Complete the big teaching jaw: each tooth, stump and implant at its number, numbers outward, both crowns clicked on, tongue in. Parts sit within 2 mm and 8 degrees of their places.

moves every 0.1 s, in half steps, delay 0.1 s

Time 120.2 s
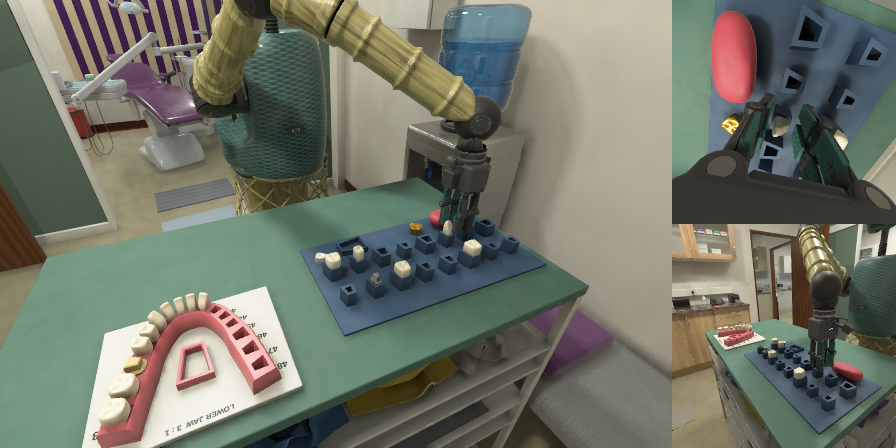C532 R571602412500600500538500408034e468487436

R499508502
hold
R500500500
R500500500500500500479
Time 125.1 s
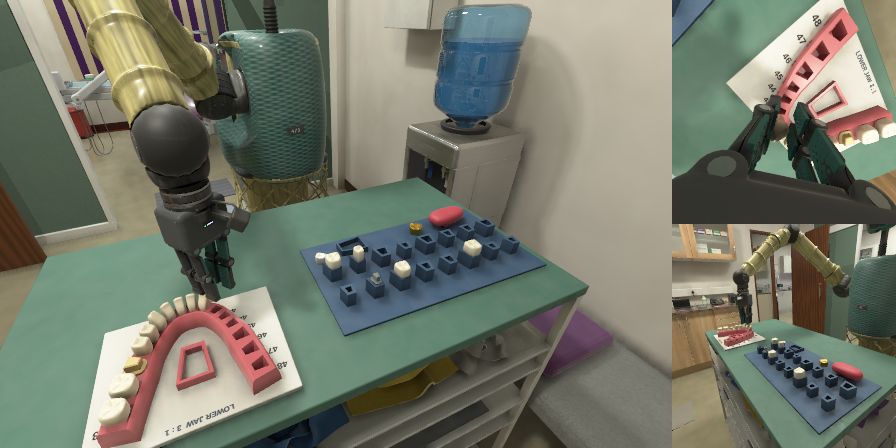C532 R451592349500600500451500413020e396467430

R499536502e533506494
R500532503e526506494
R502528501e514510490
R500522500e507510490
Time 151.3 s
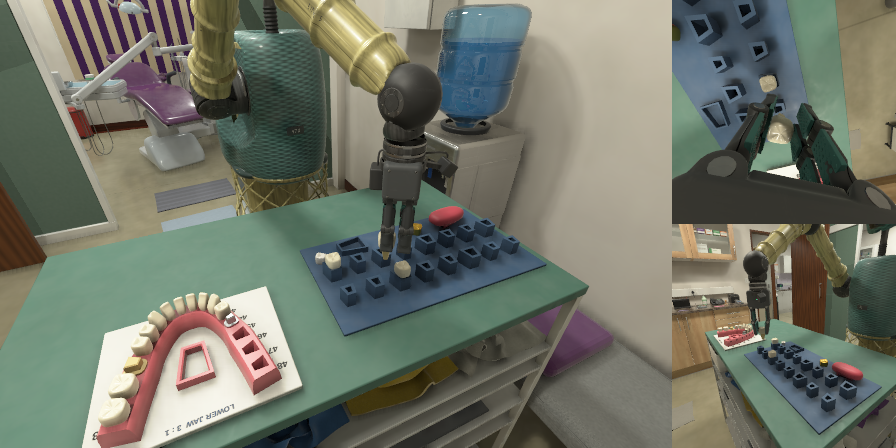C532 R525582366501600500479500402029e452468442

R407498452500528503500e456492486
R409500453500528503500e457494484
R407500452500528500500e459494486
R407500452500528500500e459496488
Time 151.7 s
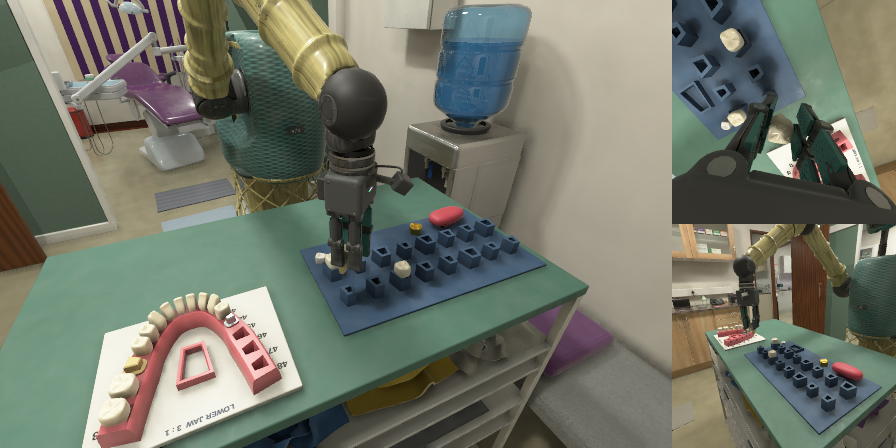C532 R502582354501600501456501410029e440465438

R409498453499528502500e460498487
R409498453499528502500e462498488
R409500453499528502500e479498492
R409500453500528500500e492502497
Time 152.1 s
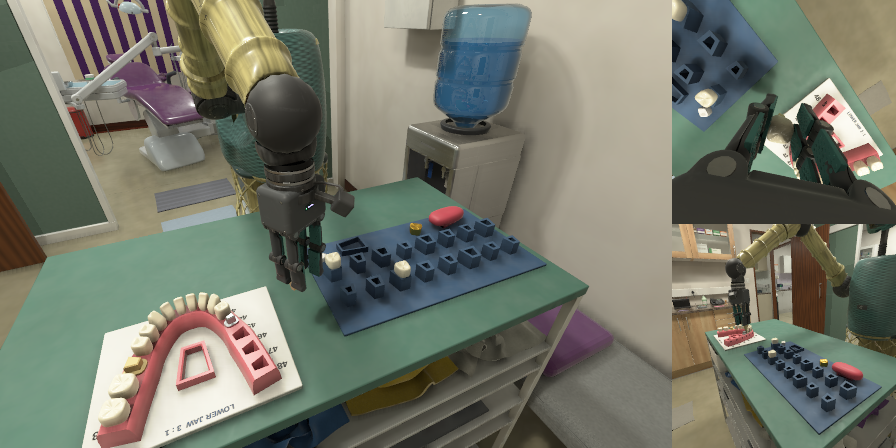C532 R482582344500600501439501421029e432465436

R412504455499528502500e493506493
R421512459499524502500e505510493
R442524471499518502500e513512492
R472528485499512502500
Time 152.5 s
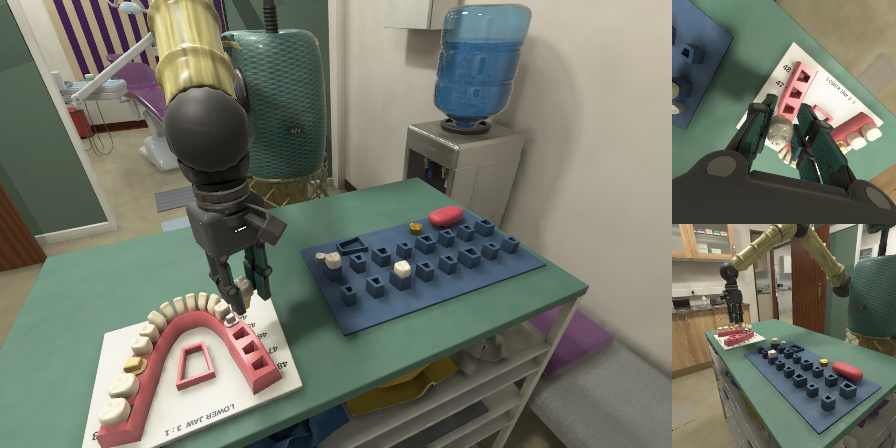C532 R465584336501600501426501433029e432467434

R491518496
R497504500500502500500
R499498502
hold
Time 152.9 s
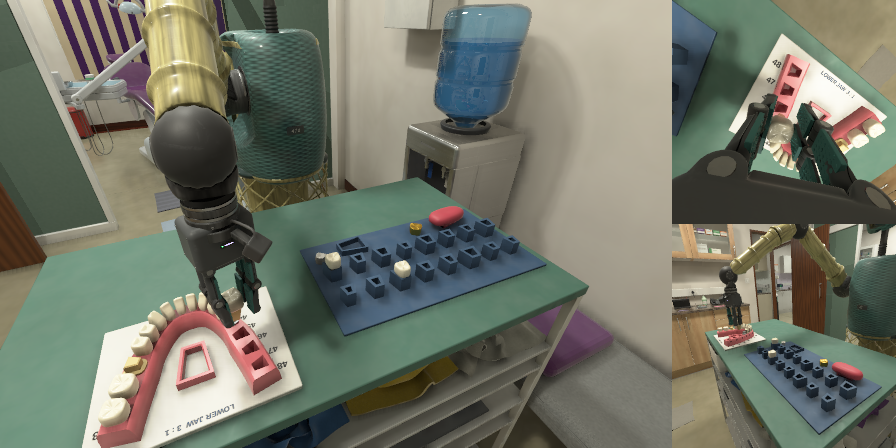C532 R464587335500600500424500435029e432468433

hold
R503508500
R503518500
R502528501
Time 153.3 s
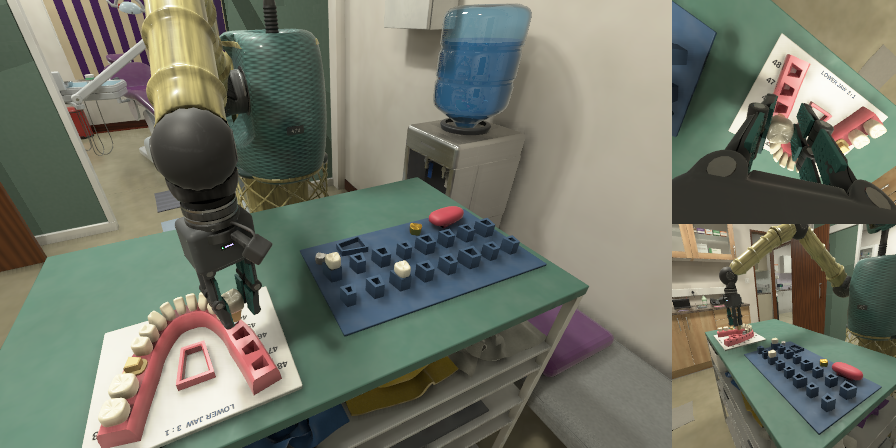C532 R464589335500600500424501435029e433469432

R500534500
R500538500
R500538500
R502534501
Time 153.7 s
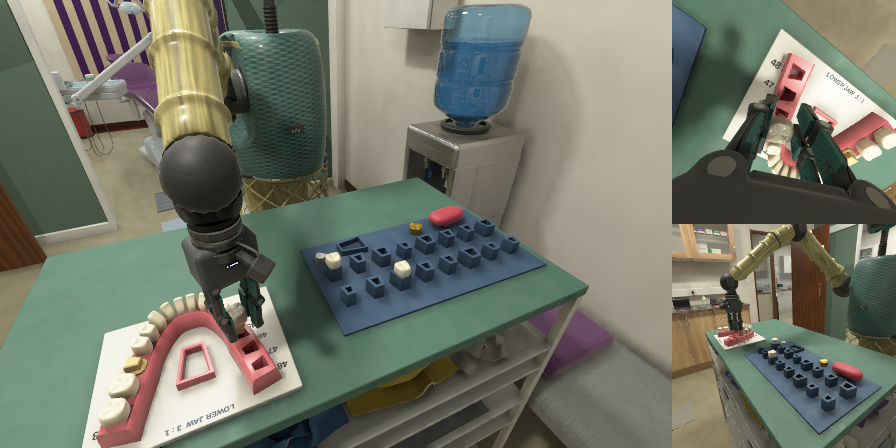C532 R464597335500600501424501435029e434473430

R500528503
R500522503
R500518500
R500514500
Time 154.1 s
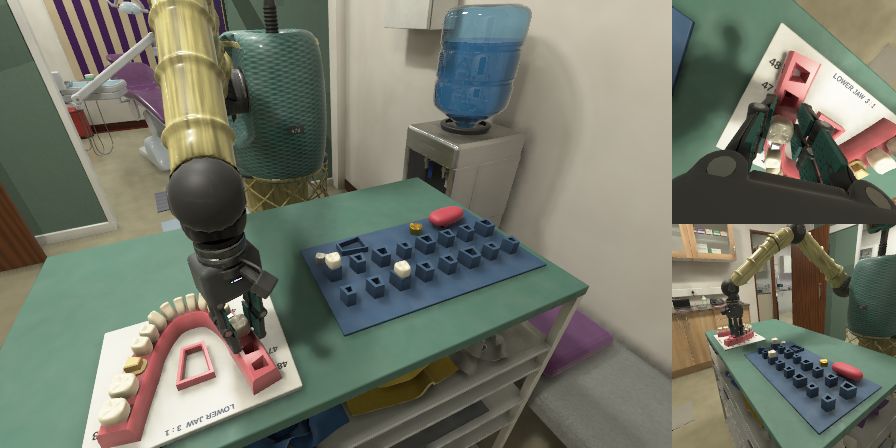C532 R464602335500600500424500435029e435475429

R500508500
R500506503
hold
hold
R502504501500500500510
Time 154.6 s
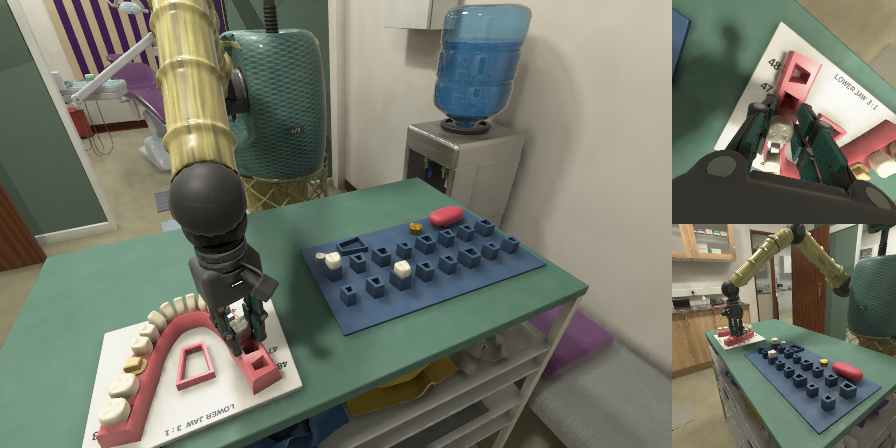C532 R464603335500600500424500435029e435475428

R503500502500500500508
R503496502
R502490501
R500478500e494490505
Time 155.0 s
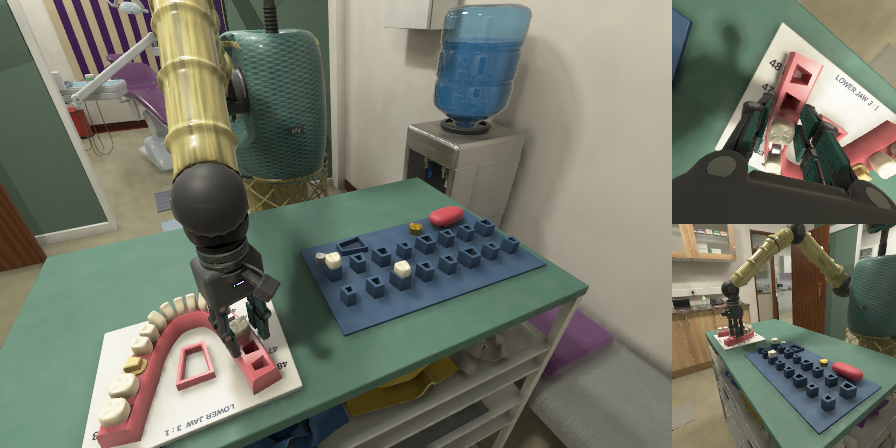C532 R465602335500600500424500435037e436475428

R502462501500498500506e490482510
R508450510500490500500e489472519
R516448523500478500500e490468525
R528460537500470500500e492468526
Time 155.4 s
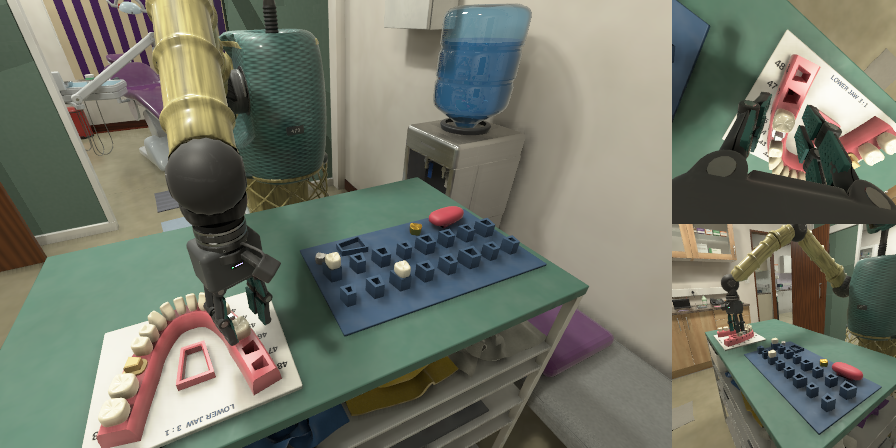C532 R466593337500600500429500429043e434470432

R537472545500466500500e494470525
R540486550502464501500e498474523
R542492554502462501500e501478520
R542496554500462500500e501478520
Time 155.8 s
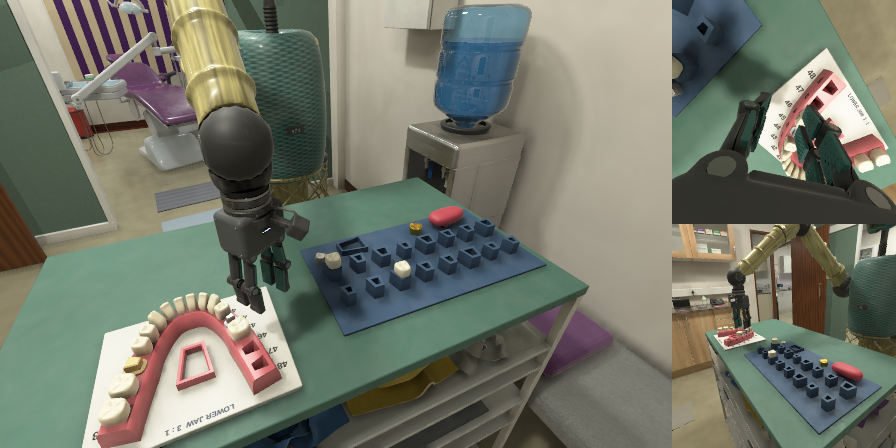C532 R475589348500600500451500413043e433464437

R542498554500464500500e499482519
R542500554500464500500
R542498554502464501500
R542498554503464500500
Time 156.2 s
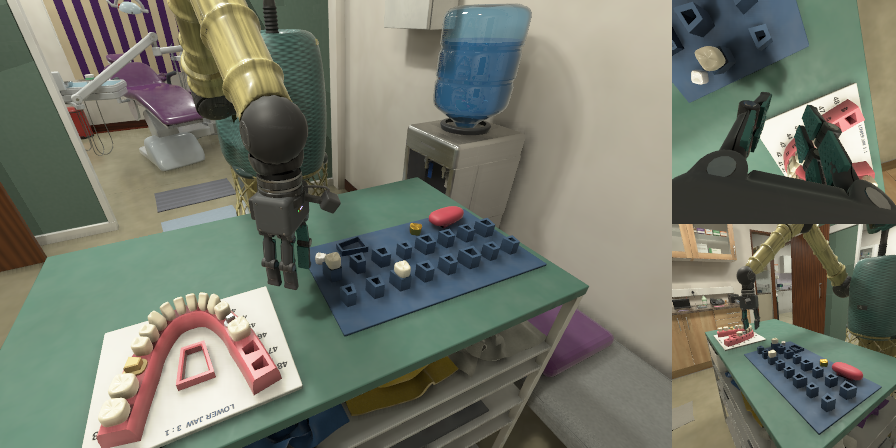C532 R484589359499600500476500403043e434460442

R542500554501462498500
R542500554501464498500
R541500556500464500500e499490509
R542502554500464500500
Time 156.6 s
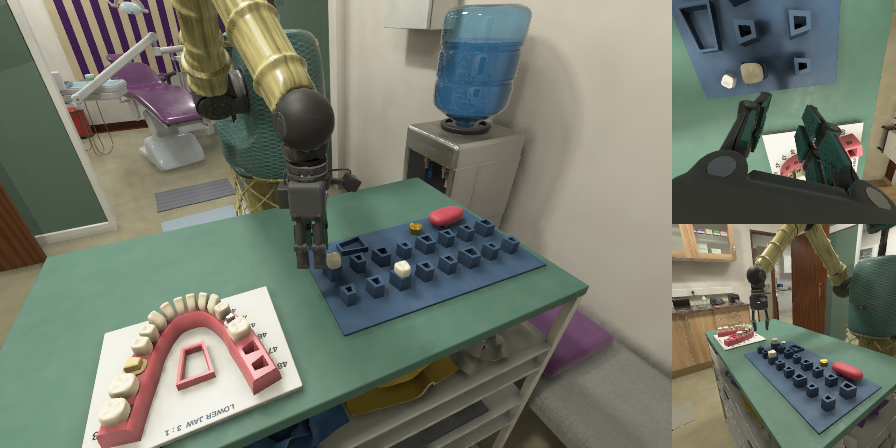C532 R493589371500600500503500400043e434457445

R541504553500464500500
R539514552503464500500
R537522548503464500500
R526532533500472500500
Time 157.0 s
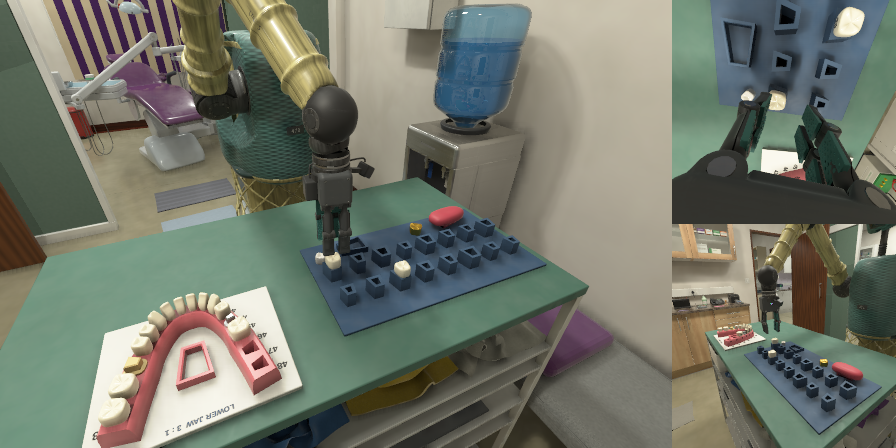C532 R500591381500600500527500404043e436456446

R513534516500484500500
R505522506501492498500
Re492506490
hold
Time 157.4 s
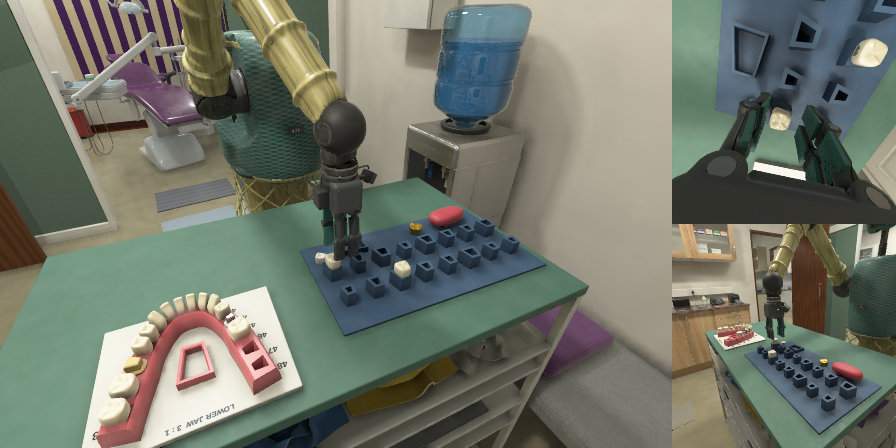C532 R503597384500600500538500408043e438459444

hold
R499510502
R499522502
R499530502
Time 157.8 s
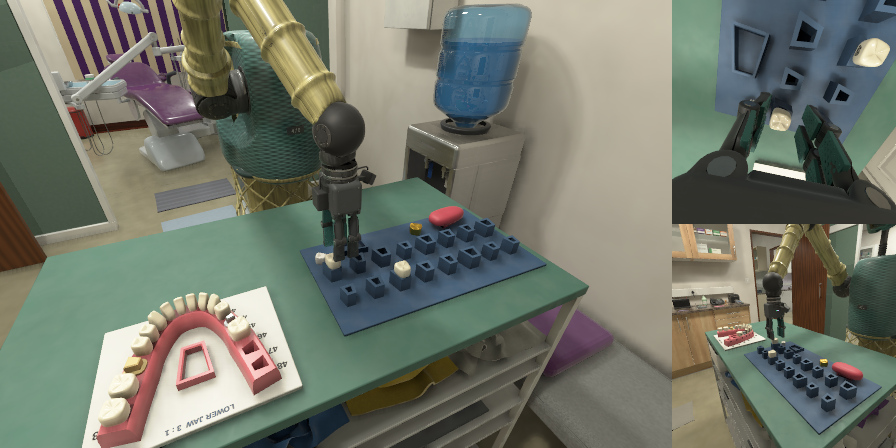C532 R503598384500600500538500407043e437459444

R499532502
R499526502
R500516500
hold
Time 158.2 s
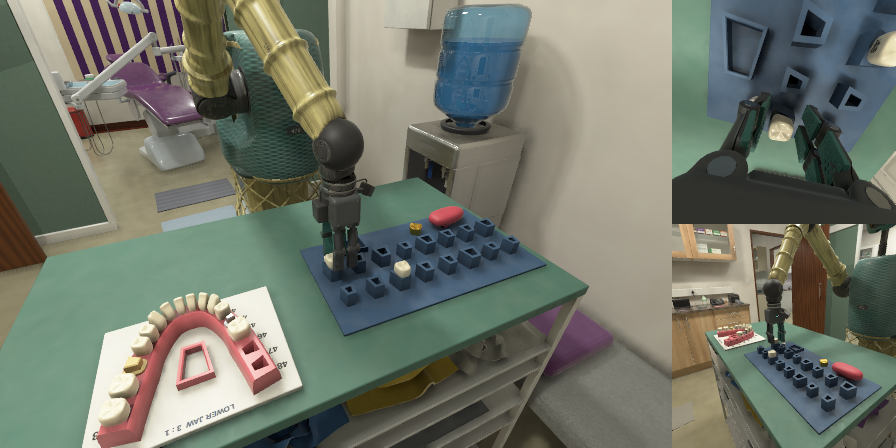C532 R503604384500600501538500407043e440462441

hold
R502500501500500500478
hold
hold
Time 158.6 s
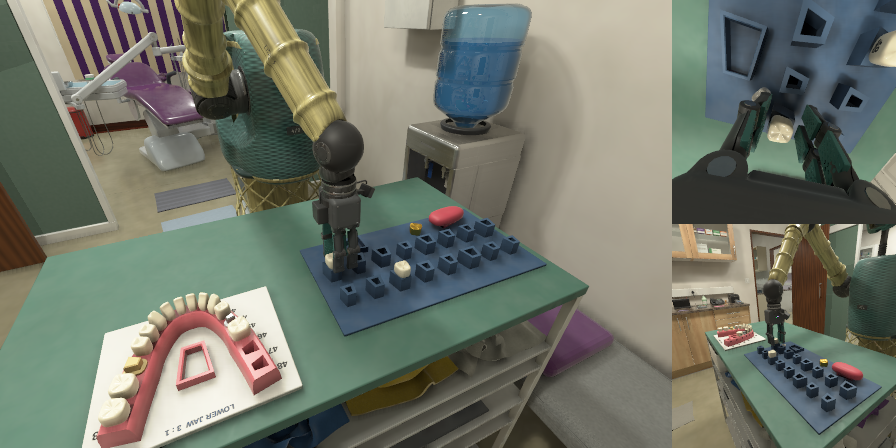C532 R503604384500600501538500407028e440462441

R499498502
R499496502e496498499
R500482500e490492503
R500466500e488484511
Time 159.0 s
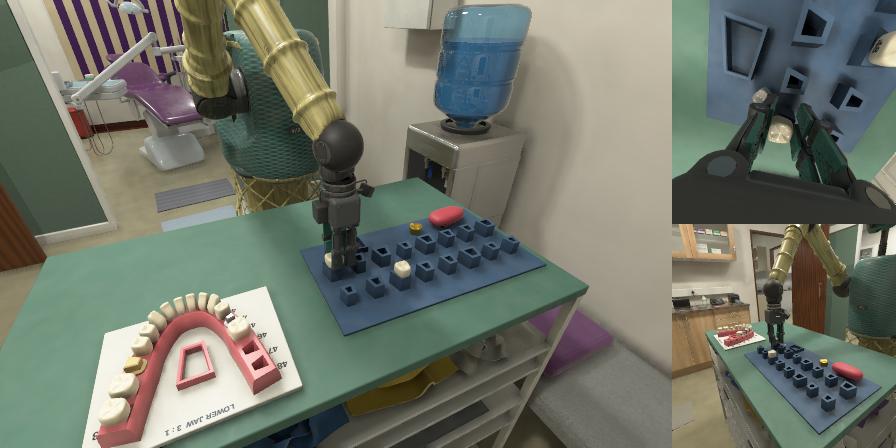C532 R503604384500600501538500407028e439462441

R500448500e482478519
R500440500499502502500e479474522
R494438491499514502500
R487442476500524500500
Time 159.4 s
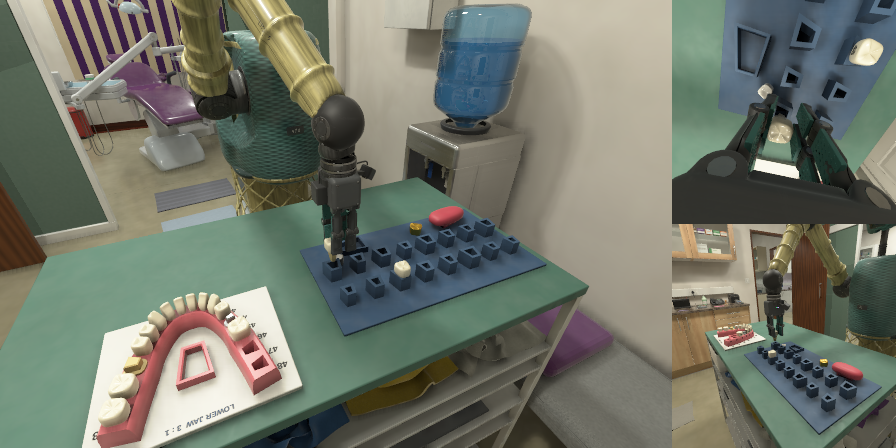C532 R502591384500600500534500406028e435456446

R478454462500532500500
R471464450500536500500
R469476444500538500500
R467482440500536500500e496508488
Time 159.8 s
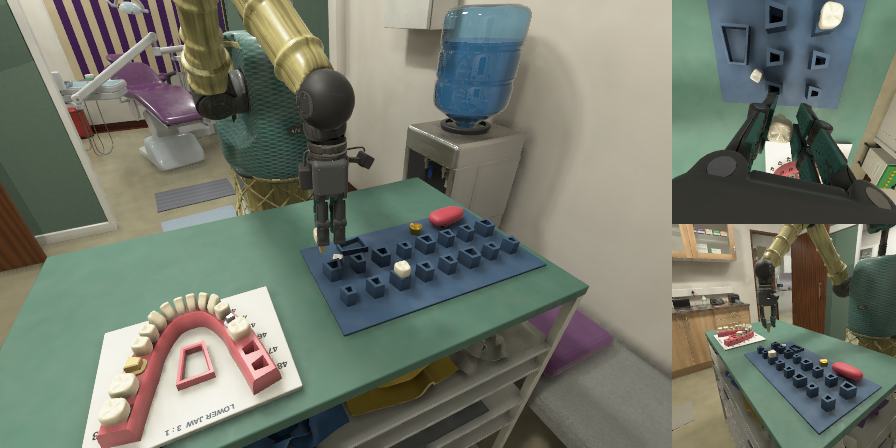C532 R496583374500600500509500400028e434455448

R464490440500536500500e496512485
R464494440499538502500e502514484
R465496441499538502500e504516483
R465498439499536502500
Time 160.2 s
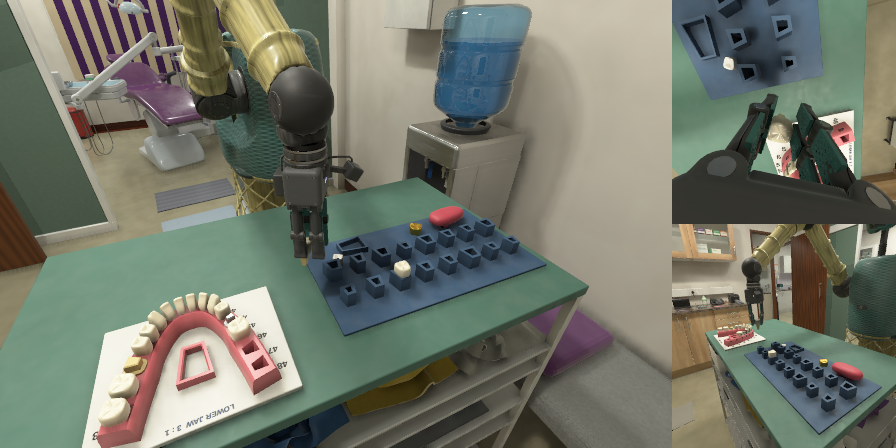C532 R490581362500600501484500401028e433457445

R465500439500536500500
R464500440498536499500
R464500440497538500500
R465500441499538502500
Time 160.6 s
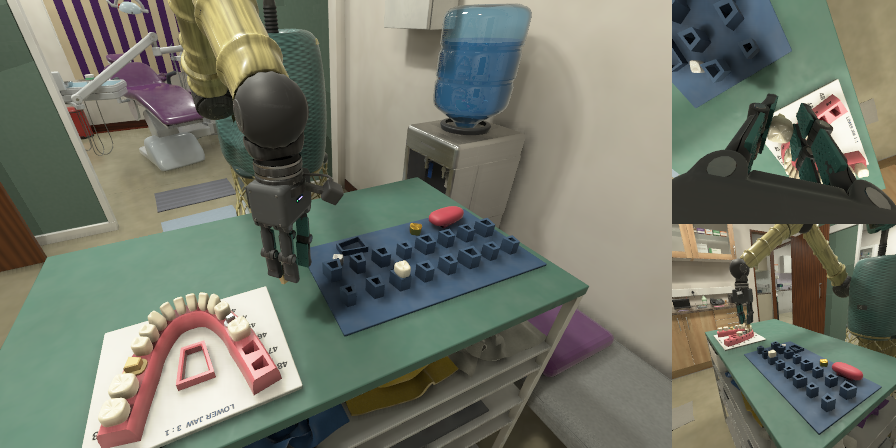C532 R481581348500600501455501411028e435462439

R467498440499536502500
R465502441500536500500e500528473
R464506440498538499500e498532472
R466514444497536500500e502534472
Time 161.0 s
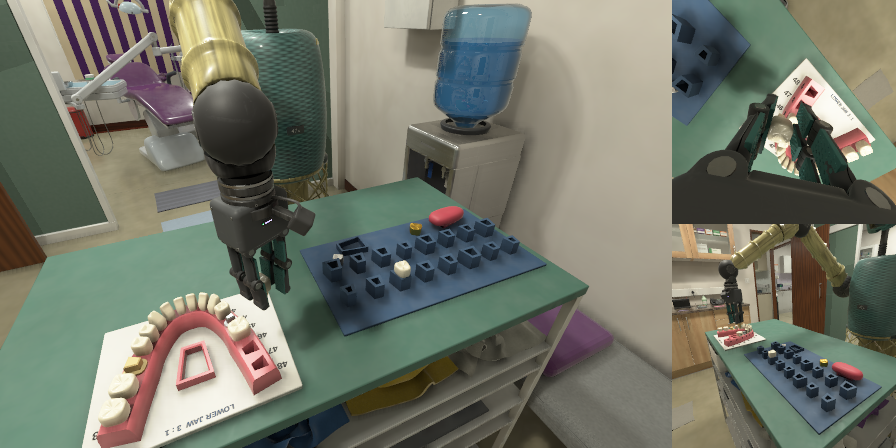C532 R473582335500600501432501427028e435469434

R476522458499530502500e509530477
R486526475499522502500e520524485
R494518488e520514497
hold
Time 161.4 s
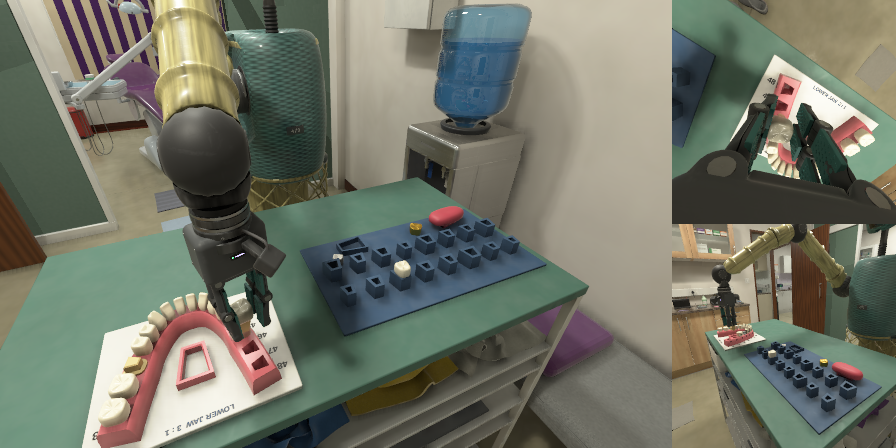C532 R469586328500600501421500439028e437473430

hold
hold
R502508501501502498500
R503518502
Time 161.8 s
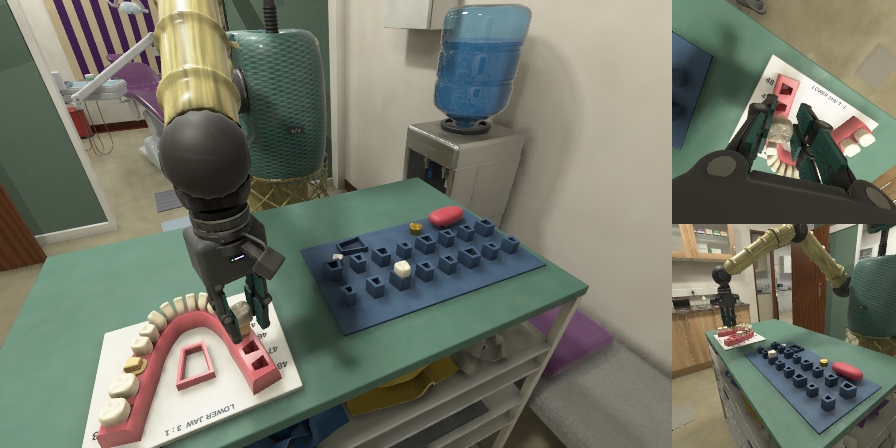C532 R469587328500600500420500439028e438474430

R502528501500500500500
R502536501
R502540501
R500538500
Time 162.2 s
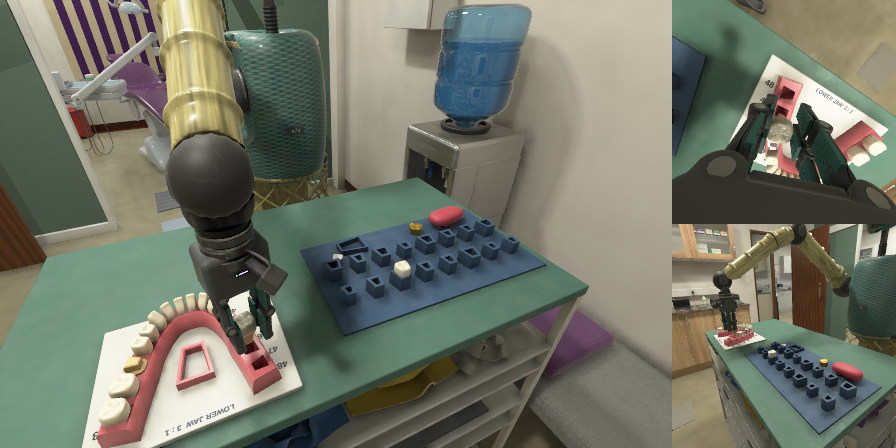C532 R469595328500600501420500439028e440478428

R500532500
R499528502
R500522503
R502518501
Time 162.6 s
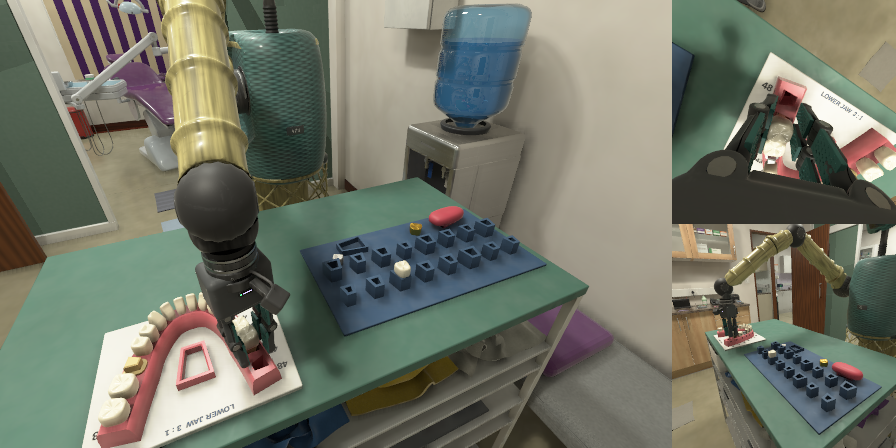C532 R469601328500600500420500439028e441481426

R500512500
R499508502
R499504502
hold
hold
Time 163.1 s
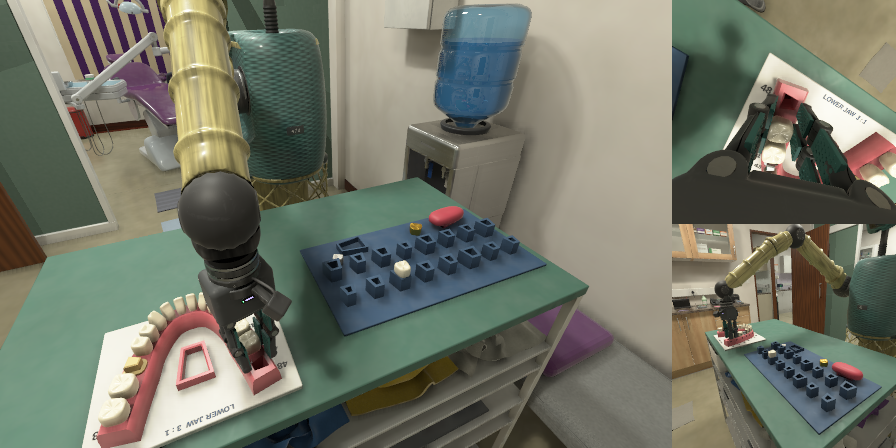C532 R470603328500600500420500439028e441481426

R500502503500500500510
R502498504500500500508
R503494502
R502490501
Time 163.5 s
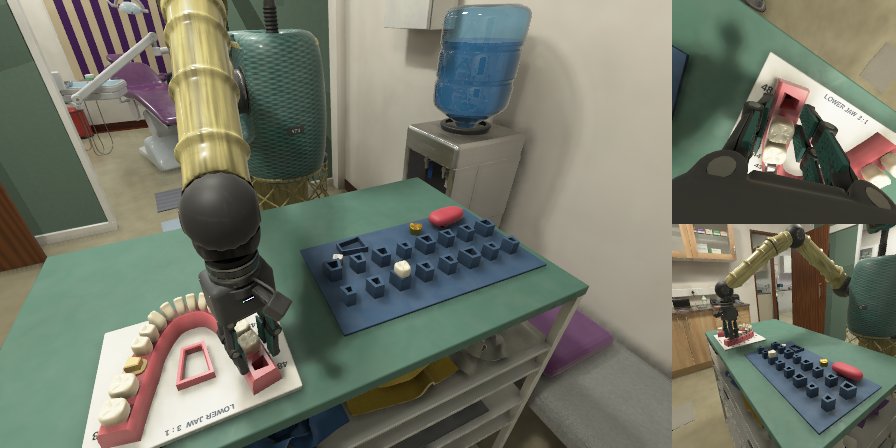C532 R470602328500600500420500439036e441481426

R502478501
R502464501500498500506
R511452508500492500500e491476513
R523448516500482500500
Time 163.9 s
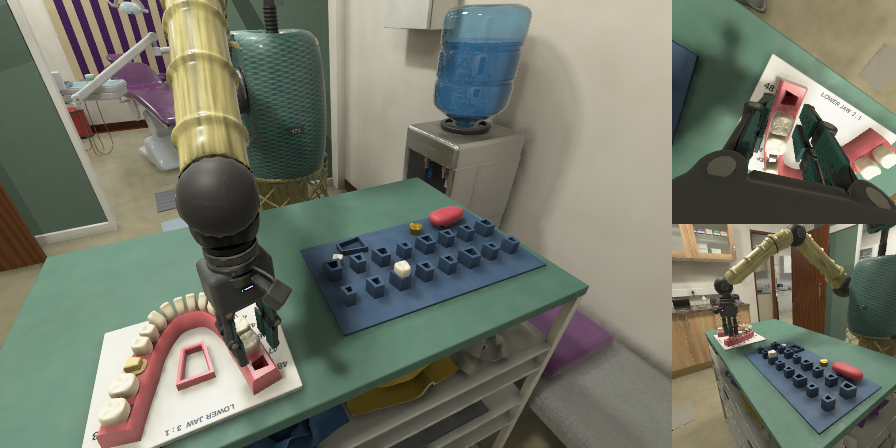C532 R470597329500600500421500438036e441479427

R541456529500474500500
R556470542500468500500
R568486550502464501500
R569492548500464500500e518486520
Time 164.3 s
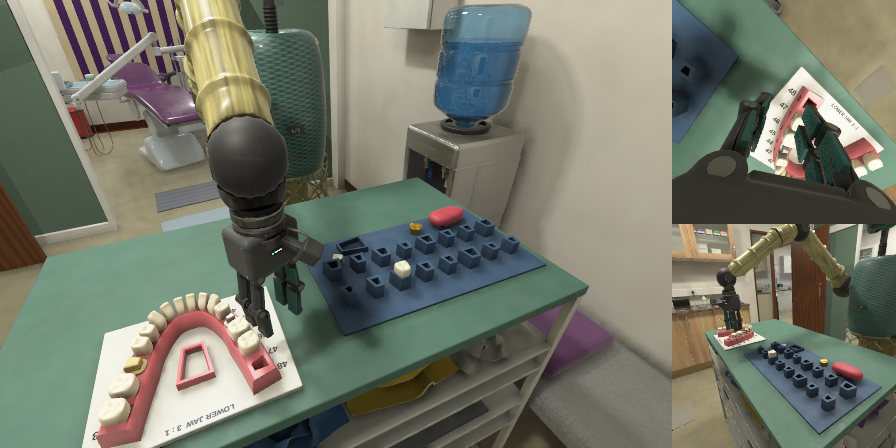C532 R482589337500600500438500421042e443472433

R568498550500466500500e515488518
R566498549500466500500
R568498550500464500500
R569500548501464498500
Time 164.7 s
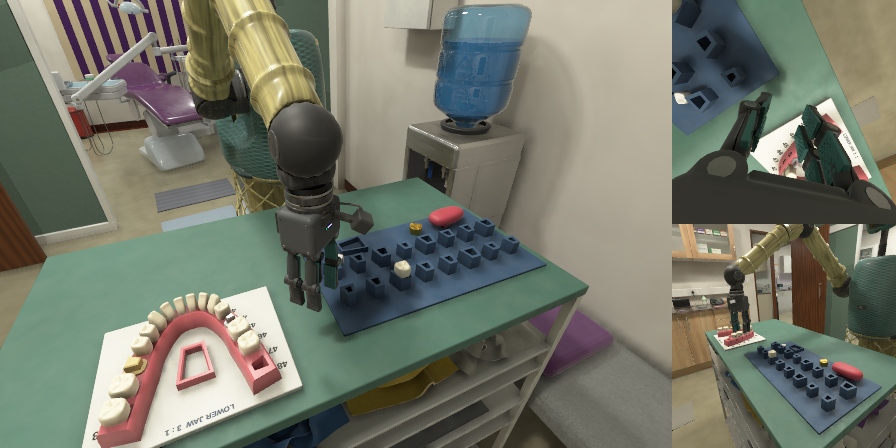C532 R496589347500600500461499408042e447469438

R569500548503466500500
R566500549502466501500e518496510
R568500550500464500500
R568500550501464498500
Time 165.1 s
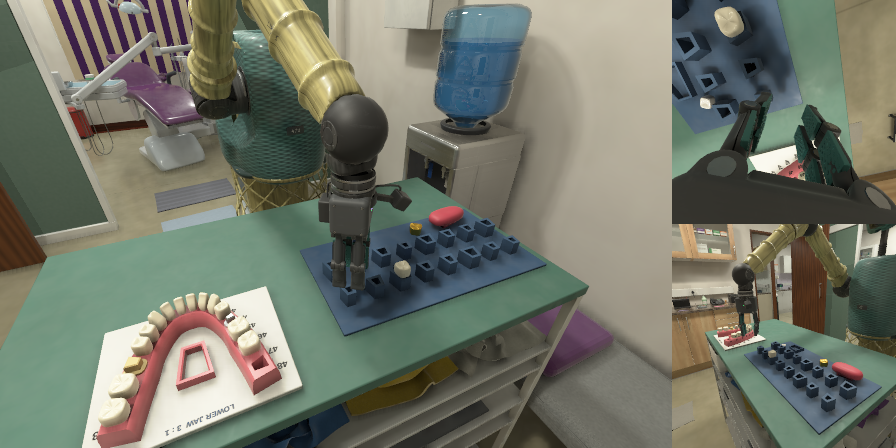C532 R511589358499600500487500401042e451468440

R568500550501466498500
R569500548500466500500
R567500547500464500500e520504509
R566504549501464498500e518508505
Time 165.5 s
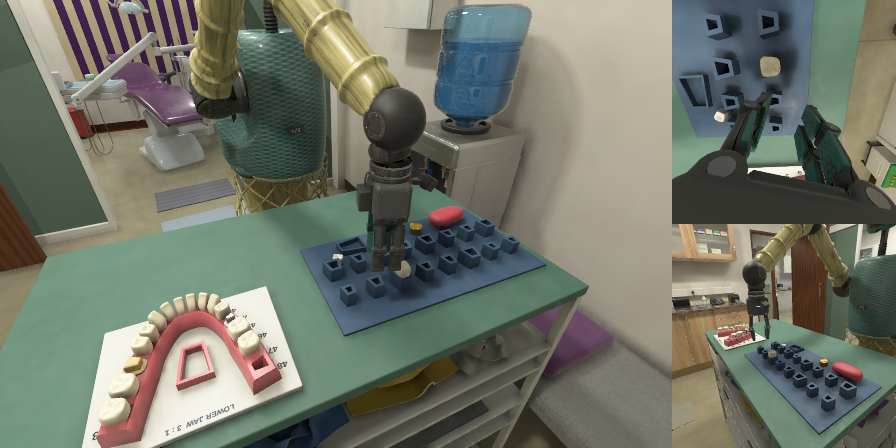C532 R524589367499600500510500400042e456468443

R563516547501466498500e522512503
R558526543500468500500e524518500
R539532528500476500500
R518532513501486498500
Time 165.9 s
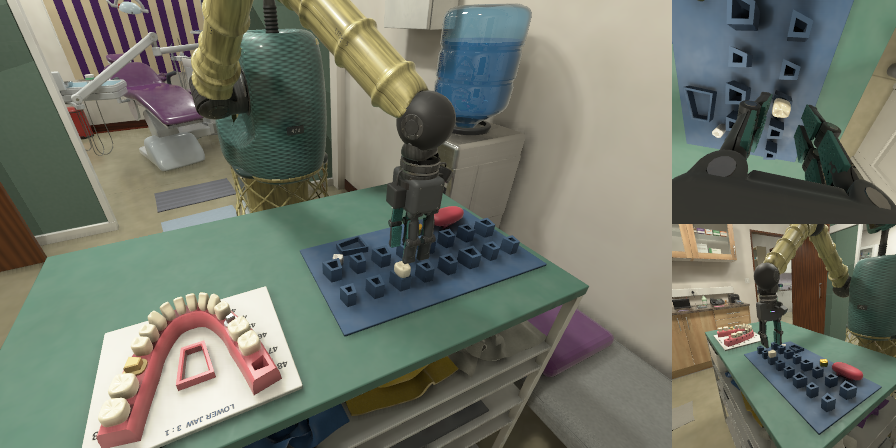C532 R537593376499600500534500406042e461471444

R502522504
hold
hold
hold
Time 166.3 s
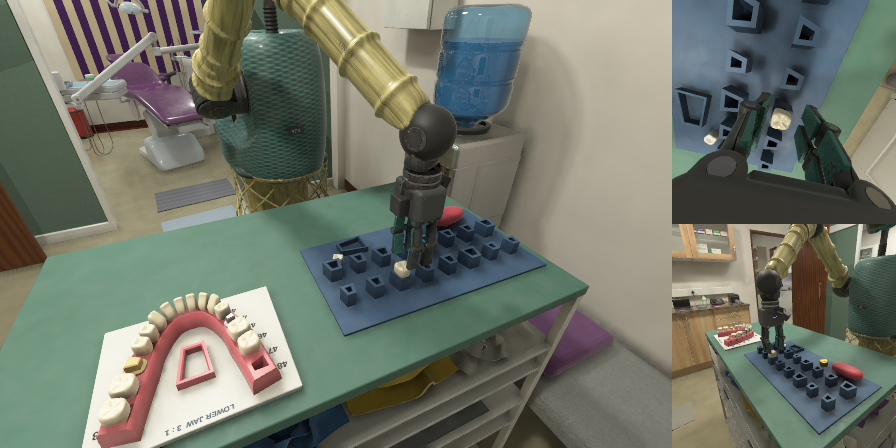C532 R538596377500600501537500407042e462474442

R500508500
R498520499
R500528500
R502530501
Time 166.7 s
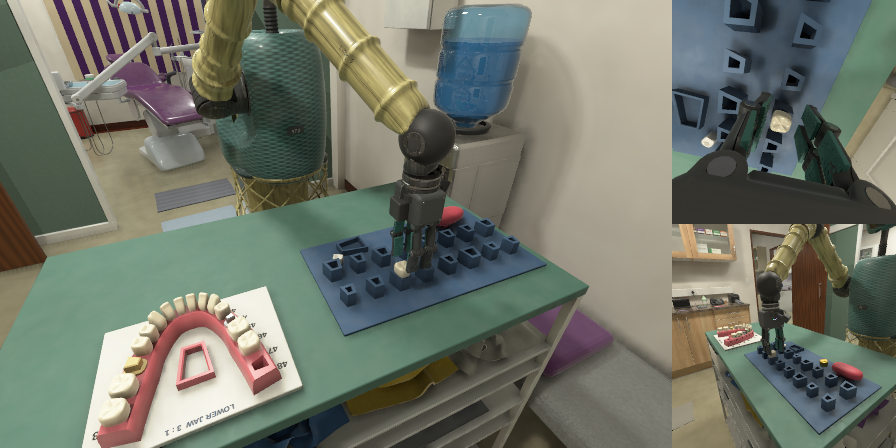C532 R538600377500600501537500407042e463475441

R499524502
R499516502
R500506500
hold
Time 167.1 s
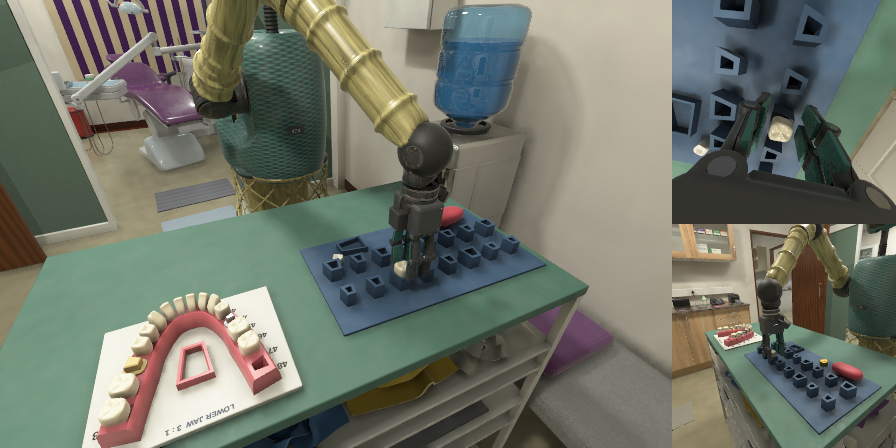C532 R538604377500600501537501407042e464477441

R500500500499500502478
R500500500
hold
hold
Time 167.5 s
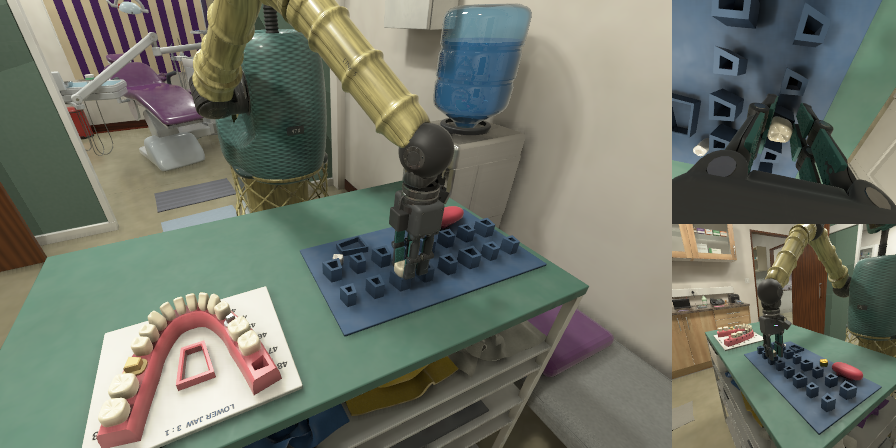C532 R538604377499600500537500407027e464477441

R500496500
R500480500
R500462500
R499446502
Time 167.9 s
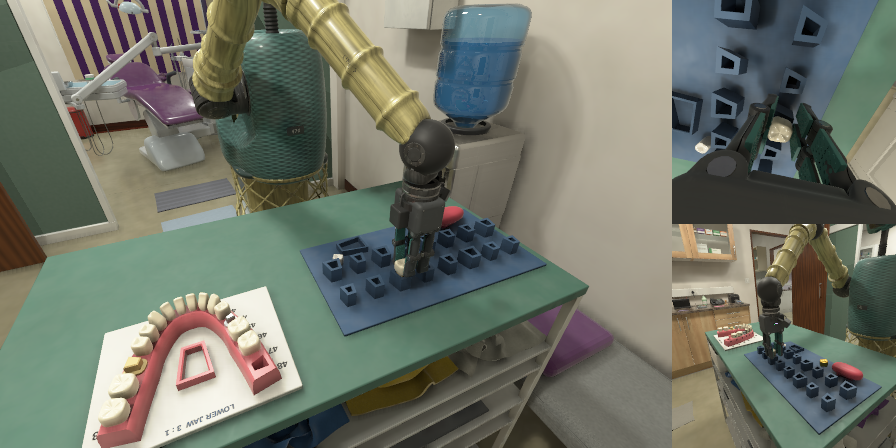C532 R538601377500600500537500407027e464476442

R496438499500502500500e479472509
R486436488500512500500
R473440476500526500500
R457450460500534500500
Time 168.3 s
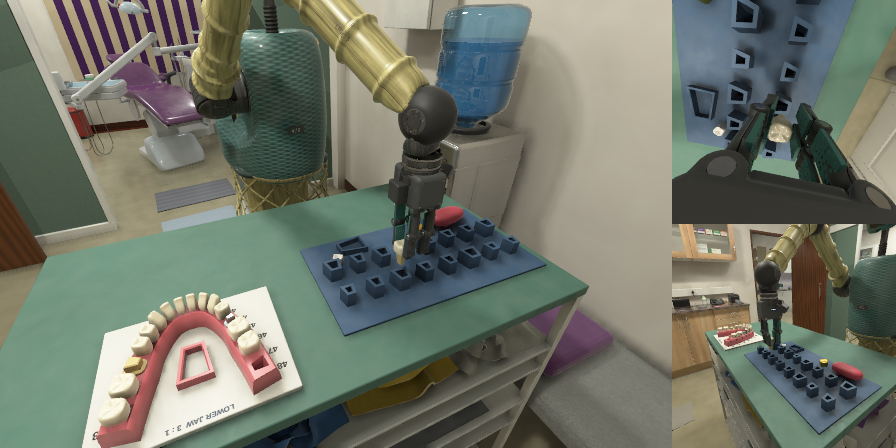C532 R535589375500600500531500405027e460470444

R442464450500536500500
R435478442500538500500
R432486440500538500500e473500483
R434492441500538500500e474504482
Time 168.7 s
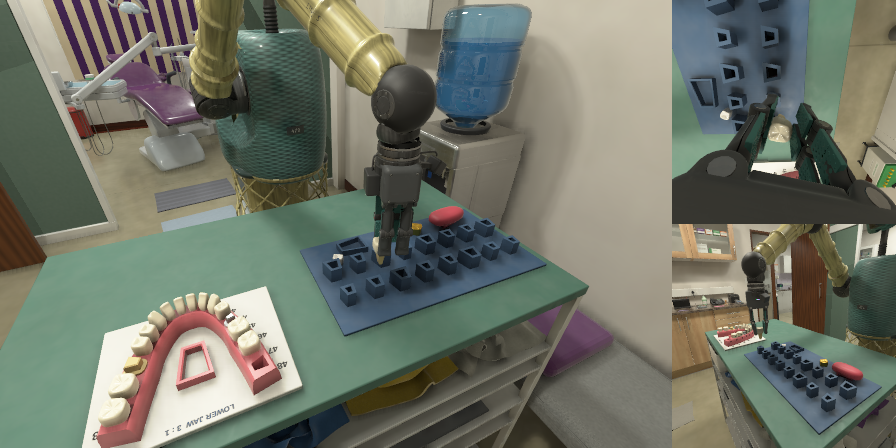C532 R521581363500600500501500400027e454467444

R434498441500538500500e478506482
R434500441499538502500e482508480
R434500441499538502500
R432498440499538502500
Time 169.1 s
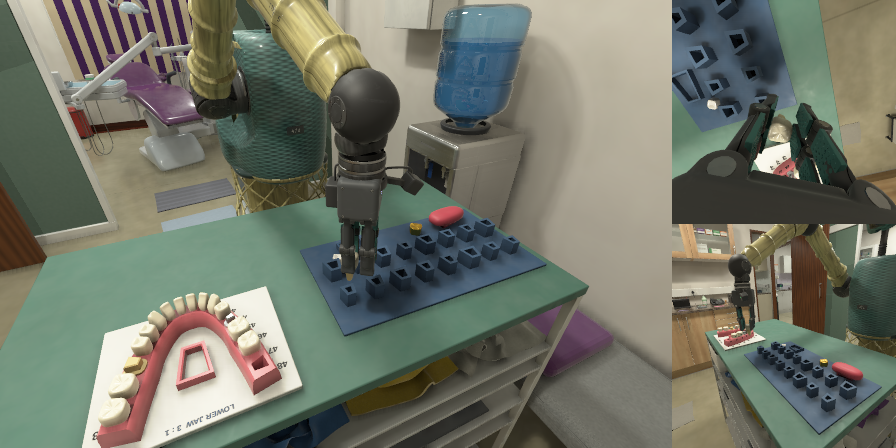C532 R507581350500600500472500404027e449469439

R431500442500538500500
R434500441500538500500
R434500441499538502500
R434498441499538502500e480518476
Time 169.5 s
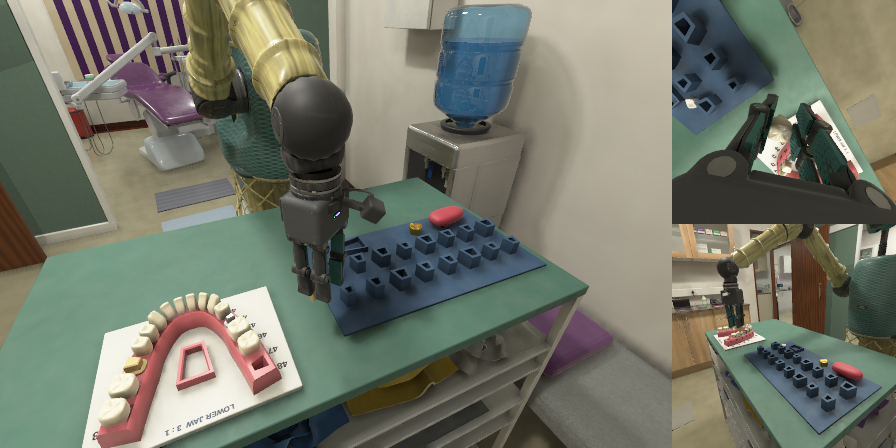C532 R494581339500600501449501414027e446471436

R434500444497538500500e477520474
R433506443497538500500
R437512443500536500500
R456522459500530500500
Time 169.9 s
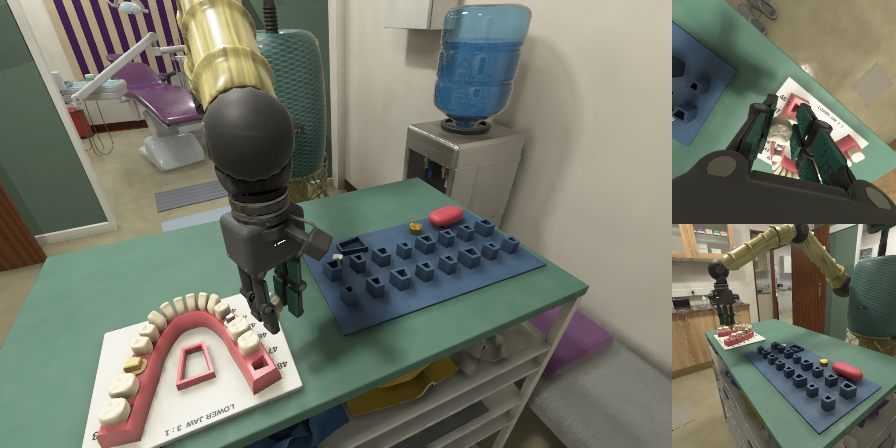C532 R479582326500600500427500432027e442476430

R473528476499520502500
R489518492499510502500
hold
R502498501
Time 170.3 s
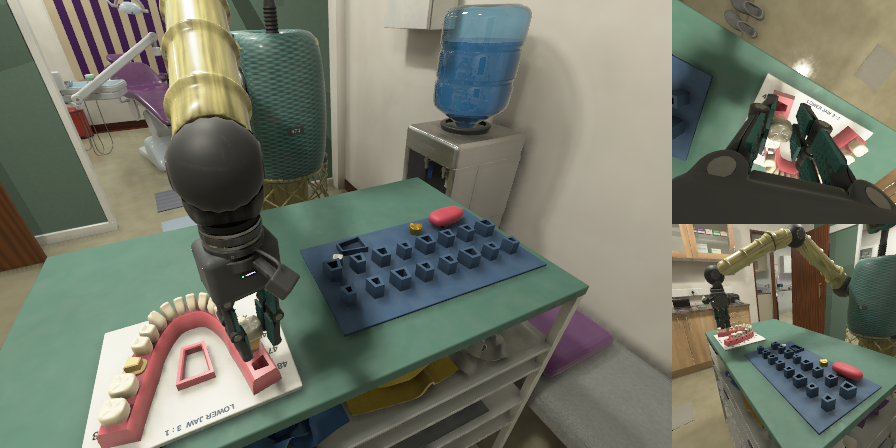C532 R474586321500600501419500442027e441481426

hold
R502502501
R502508501
R502516501
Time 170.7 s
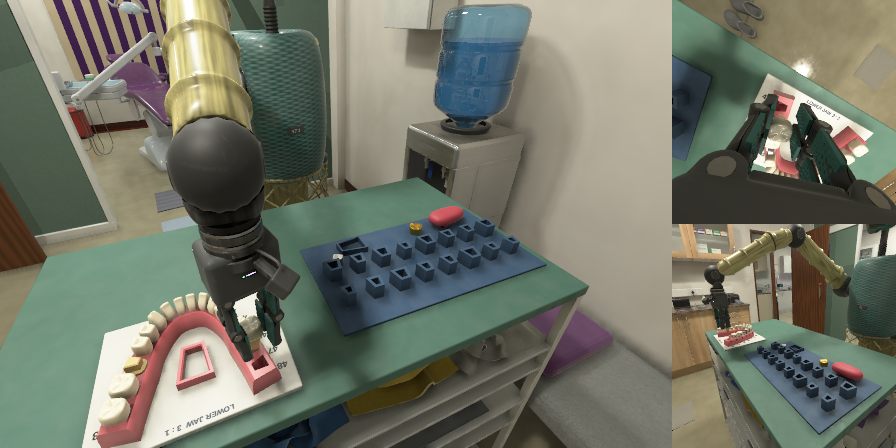C532 R474587321500600501419500442027e442481426

R503530500
R501540498
R500542500498500499500
R500538503
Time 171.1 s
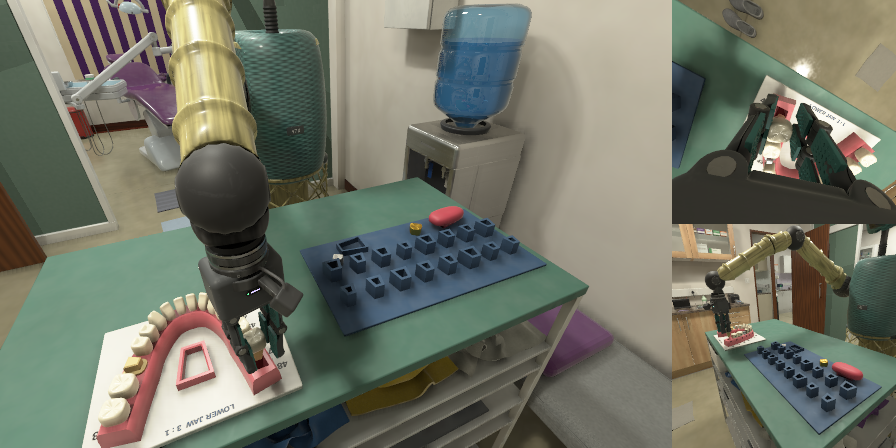C532 R474595321500600500419500442027e443485424

R500532503
R502526501
R500522500
R500518500
